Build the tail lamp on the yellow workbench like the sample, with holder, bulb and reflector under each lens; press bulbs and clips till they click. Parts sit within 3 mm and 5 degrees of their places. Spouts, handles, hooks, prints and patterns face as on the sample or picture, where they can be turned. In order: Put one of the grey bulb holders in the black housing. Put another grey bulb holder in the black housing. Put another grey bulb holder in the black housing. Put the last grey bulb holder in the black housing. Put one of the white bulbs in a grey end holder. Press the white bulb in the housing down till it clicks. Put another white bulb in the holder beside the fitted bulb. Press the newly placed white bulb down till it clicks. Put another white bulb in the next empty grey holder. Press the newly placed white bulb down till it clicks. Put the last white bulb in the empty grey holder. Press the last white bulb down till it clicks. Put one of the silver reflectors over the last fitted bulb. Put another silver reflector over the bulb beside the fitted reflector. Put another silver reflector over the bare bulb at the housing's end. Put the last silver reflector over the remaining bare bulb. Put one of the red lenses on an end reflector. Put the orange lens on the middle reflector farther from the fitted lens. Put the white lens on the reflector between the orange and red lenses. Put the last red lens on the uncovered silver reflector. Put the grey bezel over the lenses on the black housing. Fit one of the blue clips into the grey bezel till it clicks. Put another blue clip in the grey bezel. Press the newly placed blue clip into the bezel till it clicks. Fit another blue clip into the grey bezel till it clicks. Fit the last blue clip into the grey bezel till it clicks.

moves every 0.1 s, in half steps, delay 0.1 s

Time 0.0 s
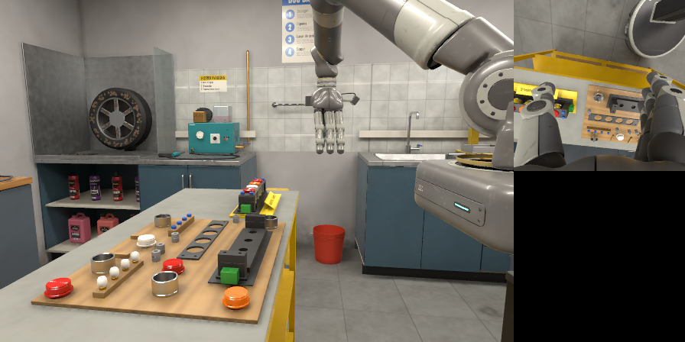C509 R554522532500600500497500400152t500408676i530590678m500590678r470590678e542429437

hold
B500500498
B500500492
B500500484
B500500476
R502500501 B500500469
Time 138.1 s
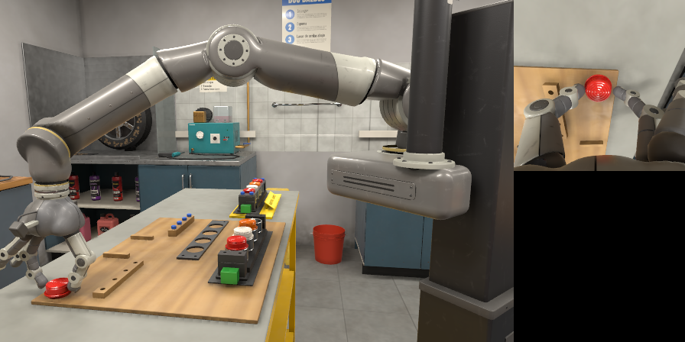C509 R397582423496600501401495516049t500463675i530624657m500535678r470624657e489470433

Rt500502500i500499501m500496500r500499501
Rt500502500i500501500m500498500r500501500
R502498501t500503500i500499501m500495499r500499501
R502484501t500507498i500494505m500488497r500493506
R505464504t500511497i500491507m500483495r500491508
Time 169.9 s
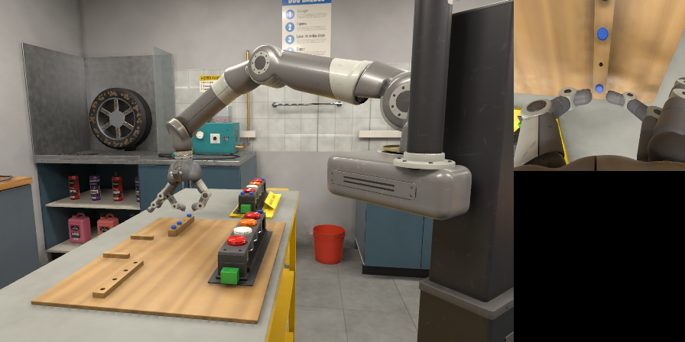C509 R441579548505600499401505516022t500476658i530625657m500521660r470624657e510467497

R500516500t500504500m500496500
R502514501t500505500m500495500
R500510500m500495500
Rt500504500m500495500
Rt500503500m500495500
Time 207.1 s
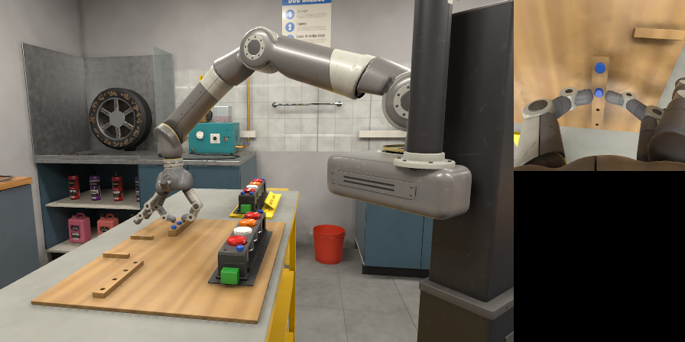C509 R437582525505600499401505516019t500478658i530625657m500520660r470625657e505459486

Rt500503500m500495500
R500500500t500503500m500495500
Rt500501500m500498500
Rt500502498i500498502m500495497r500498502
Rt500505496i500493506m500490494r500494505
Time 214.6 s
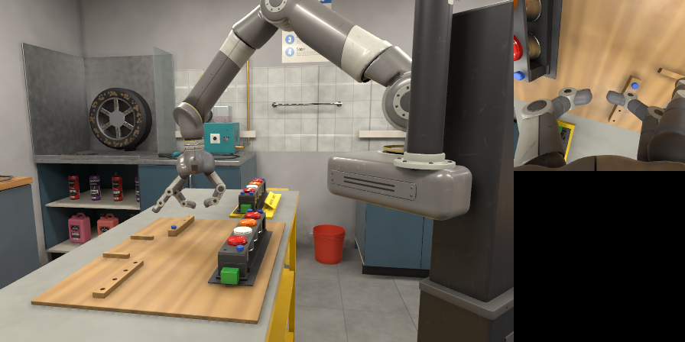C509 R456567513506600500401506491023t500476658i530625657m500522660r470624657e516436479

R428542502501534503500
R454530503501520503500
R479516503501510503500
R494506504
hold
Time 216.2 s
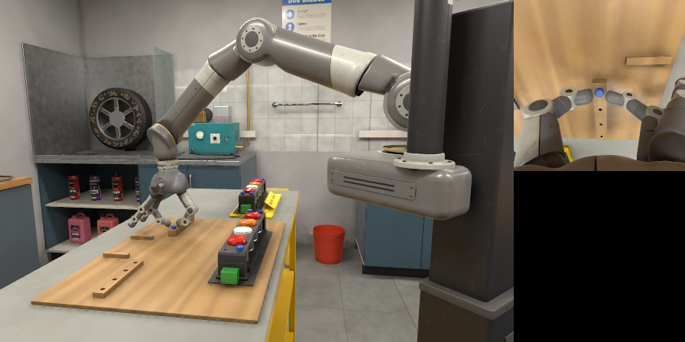C509 R435582514505600499403505525017t500478658i530625657m500519660r470625657e503455479

R500500500t500503500m500495500
Rt500503500m500495500
Rt500504500m500495500
Rt500501498i500499501m500497498r500499501
Rt500502498i500495504m500495497r500496504
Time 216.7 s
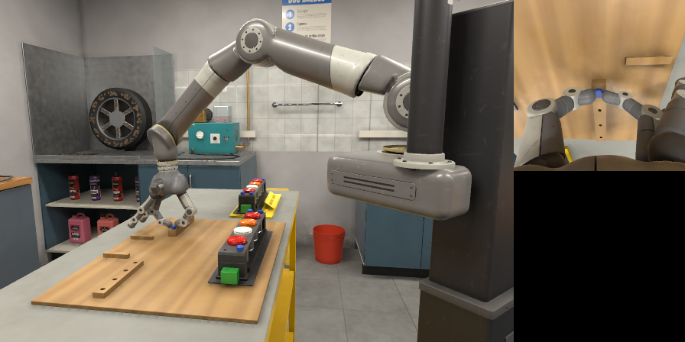C509 R435582514505600499403505525009t500482659i530625657m500514661r470625657e503455479

R501500498t500504497i500494505m500494496r500494505
R501486498i500493505r500493506
R503466499t500505498i500493506m500493497
R505436494500502500500i500493505r500494505
R514416480500506500500t500506497i500493505m500492496r500494504
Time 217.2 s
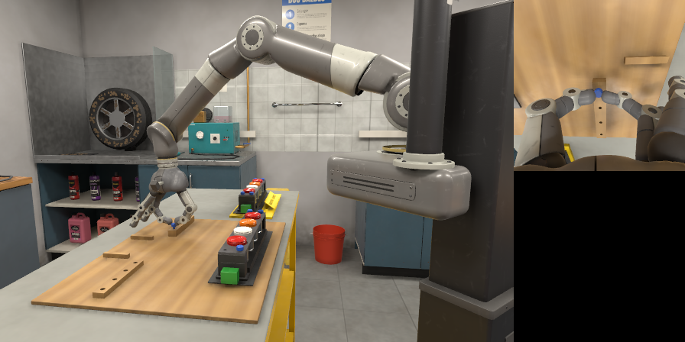C509 R435579514505600499403505525008t500482658i530617663m500513660r470618663e504453478

R531418448500514500500
R550436417500524500500t500507496i500494504m500490495r500497502
R561464398499530497500i500494504m500489495r500494504
R567486390499532497500
R567498390499532497500t500508495i500495503m500488493r500494504
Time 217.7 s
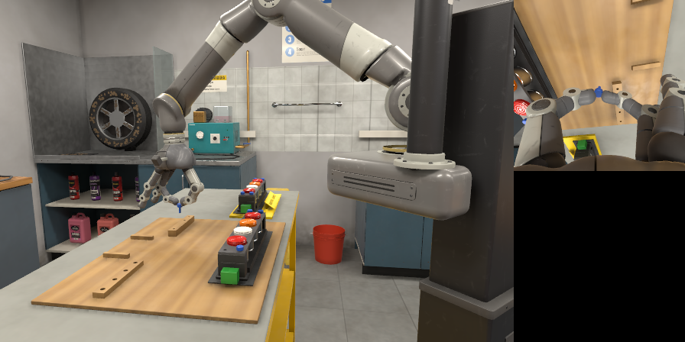C509 R445561497504600498409504541008t500482658i530608670m500513660r470611668e514431467

R567498390498532499500t500509495i500496502m500487493r500495503
R567500390498532499500i500496502m500486492r500496502
R569500391499532497500t500510495i500496502m500485492r500496502
R567500390499532497500t500510494i500495502m500485491r500496502
R566500392498532499500i500495502r500495502
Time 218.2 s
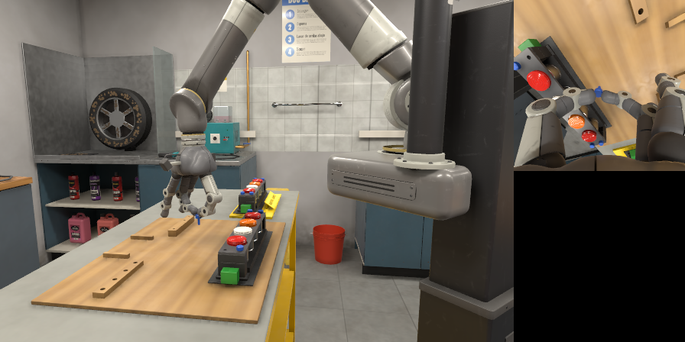C509 R464561467503600497426505567008t500482659i530602673m500513660r470603673e524417450

R563502399498530499500i500495502r500495502
R555504411500526500500r500495502
R540510433500520500500
R527516455498514499500
R515514478
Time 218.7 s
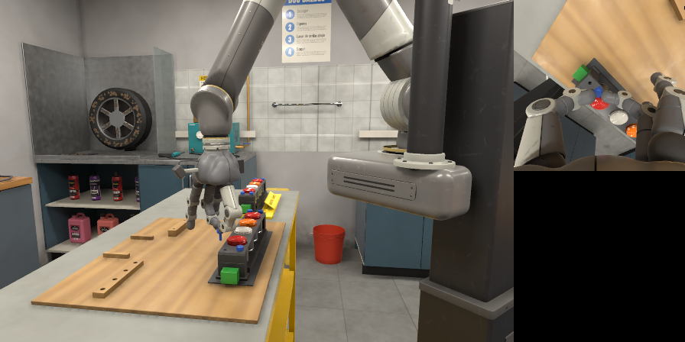C509 R480562441502600497446504584008t500482659i530596676m500513660r470596676e532410437

R503506493
R501502498
hold
hold
hold
hold
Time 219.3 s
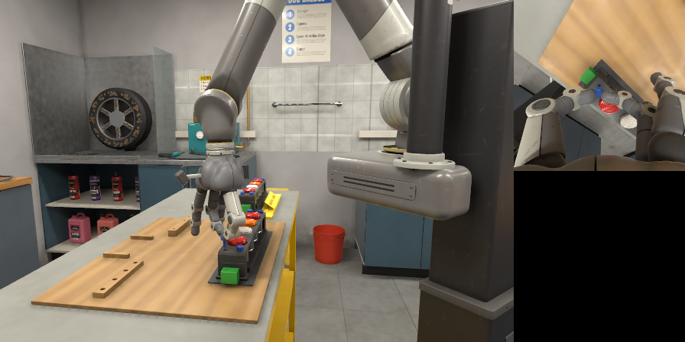C509 R481564438502600496449505586008t500482659i530595676m500513660r470595676e532411436

R501502503496502500500
R501506503493502501500
R501510503494500499500
R502510501
R500510500
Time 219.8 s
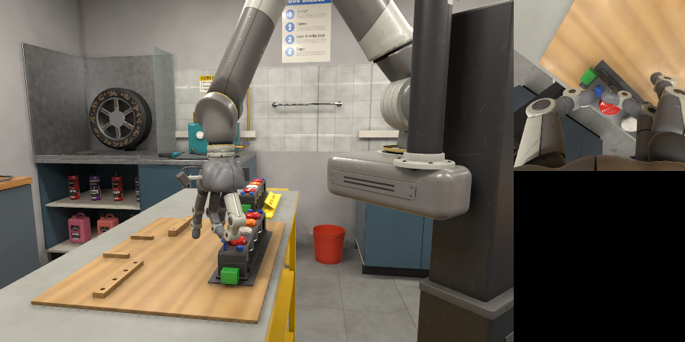C509 R482565438503600492449509586008t500482659i530595676m500513660r470595676e530411439

R500512500
R500512500
R500512500
R500510500
R500508500
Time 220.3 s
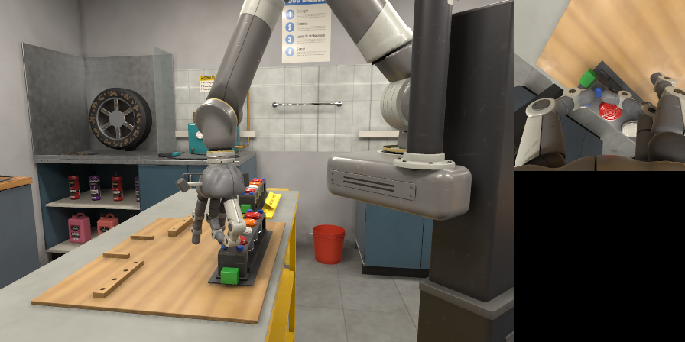C509 R482569438503600492449509586008t500482659i530595676m500513660r470595676e528413440

hold
hold
hold
Rt500517489i500503499m500476484r500503499
Rt500522485i500504499m500468476
R500504500r500503499
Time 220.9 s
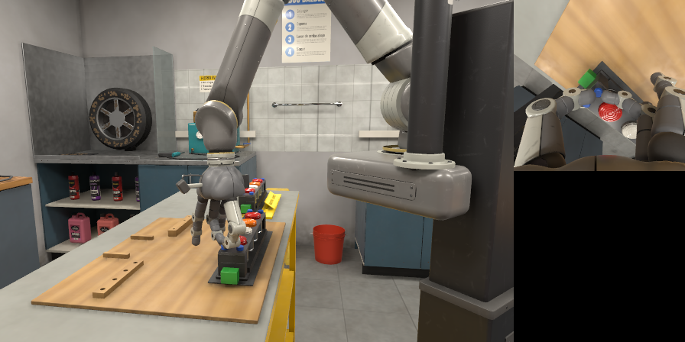C509 R482569438502600492449509586008t500482659i530596675m500513660r470596676e527414440

R500506500t500523484i500501499m500467475
R500510500t500524483m500466474
R500516500
R500522500
R500528500i500499501m500464472r500499500
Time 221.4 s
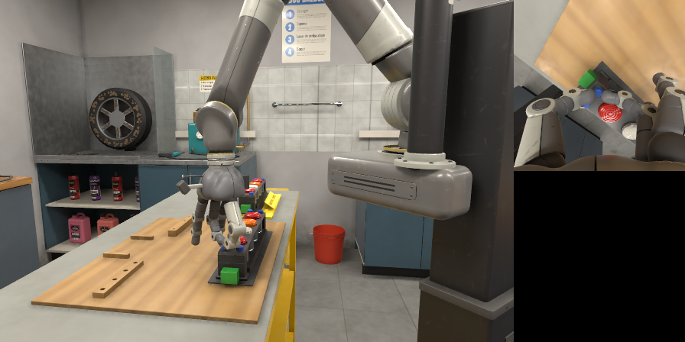C509 R482570438502600491449509586008t500482659i530599674m500513660r470599674e527414440

R500532500
R500534500t500526483r500499500
hold
Rt500527483i500498501m500463474r500499501
hold
Rt500528482i500498501m500462472r500498501
R501528498
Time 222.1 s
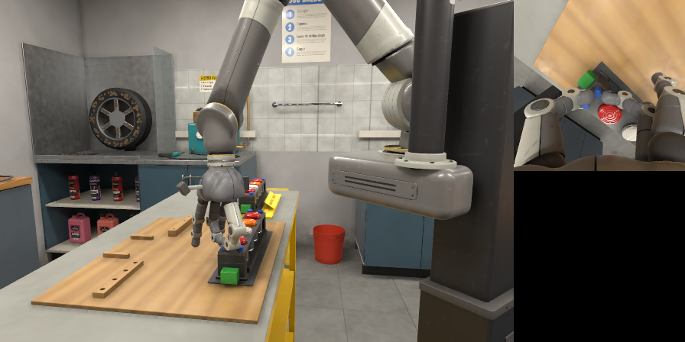C509 R481570438502600491449509586009t500481658i530597676m500513658r470597675e526415441

R501518498
R503506499t500522487i500499500m500470480r500499500
R503504499t500508496m500488495r500501500
R501504498t500499499i500501500m500500499r500501500
Rt500497499m500501499
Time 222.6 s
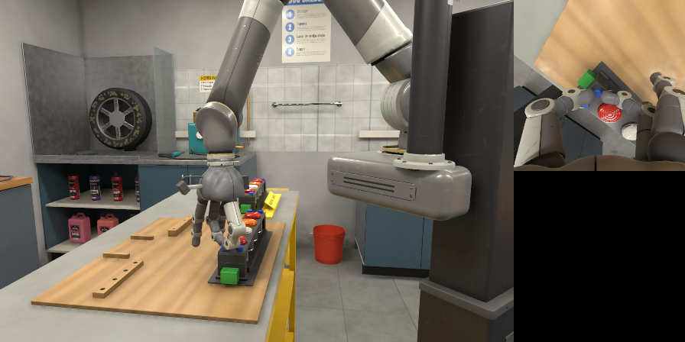C509 R481570438502600491449509586008t500481659i530595676m500512659r470596676e527414440

Rt500496499m500503499
Rt500494500m500504500
R502498501t500496500i500513492m500508501r500514492
R502488501t500498500i500520487r500517490
R502476501i500520487m500504501r500516490
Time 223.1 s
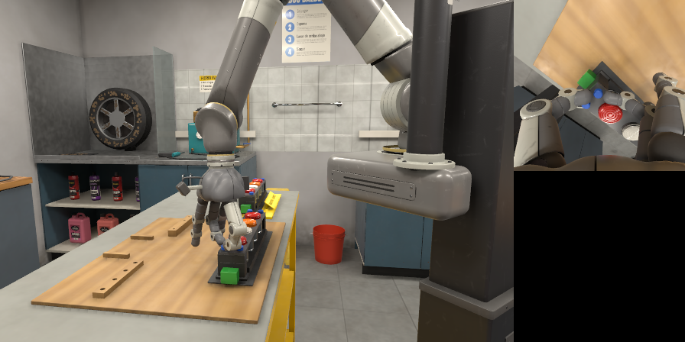C509 R482570438503600492449509586019t500476658i530603673m500518659r470603672e526414440

R502454505i500514490m500502501r500515489
R504432515t500497500i500510493m500504501r500512491
R512424536t500488502i500507495m500513501r500509493
R517428554t500485507m500520512r500505496
R513444552t500482515m500520516
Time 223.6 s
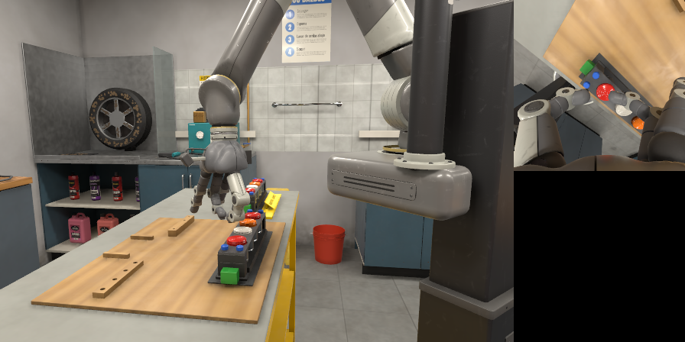C509 R483554444502600492449508586035t500470658i530624658m500528660r470624658e539407440

R509464537t500486515i500501499m500514514
R504482520t500491510
R503494508m500501502
R501500503
hold
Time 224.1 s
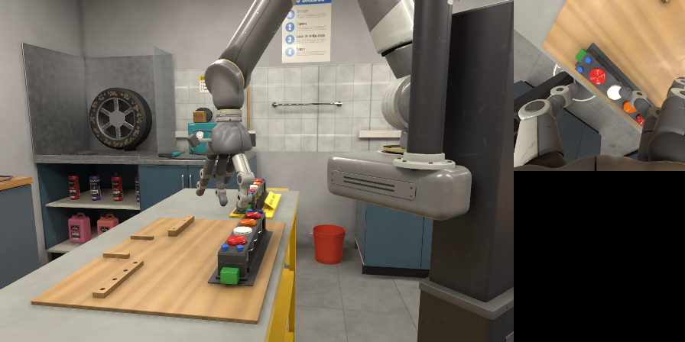C509 R485547451502600491449509586070t500453675i530623659m500546677r470625657e547403443

Rt500500499
hold
hold
hold
hold
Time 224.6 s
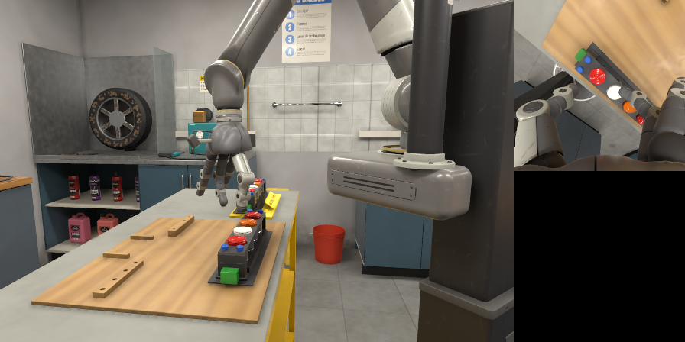C509 R485547451502600492449509586071t500452675i530623659m500546677r470625657e547403443

hold
hold
hold
hold
hold
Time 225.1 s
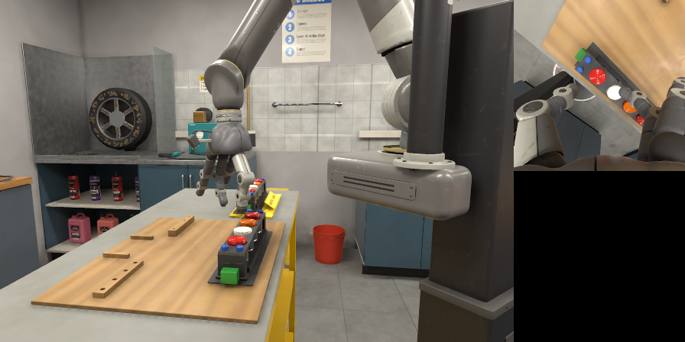C509 R485547451502600492449509586071t500452675i530623659m500546677r470625657e547403443

done
